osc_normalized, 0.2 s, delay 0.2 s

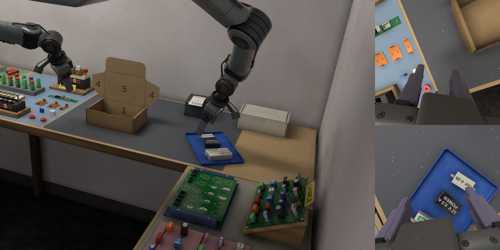R 372 -377 97, 18 33 -93, 97 -20 12, 91. L 331 213 162, 38 0 -93, -53 -82 -22, 45. Base. Camera -976 -685 736, 87 25 -42, 31 -95 9

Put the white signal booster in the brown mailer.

[-0.049, -0.245, -0.029, -0.087, 0.048, 0.464, -0.94, 0.000, 0.000, 0.000, 0.000, 0.000, 0.000, 0.04, 0.000, 0.000, 0.000]
